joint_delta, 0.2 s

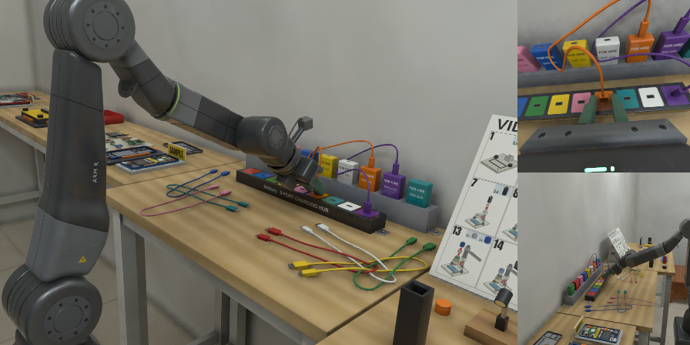R joints -3 19 97 -8 14 9, 635 -44 51, 77 0 -64, 0 -100 0, 26. Torso joints 204. Base. Camera -130 -672 385, 65 70 -29, 74 -67 4

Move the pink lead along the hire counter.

R499487505504510496500 B500500500
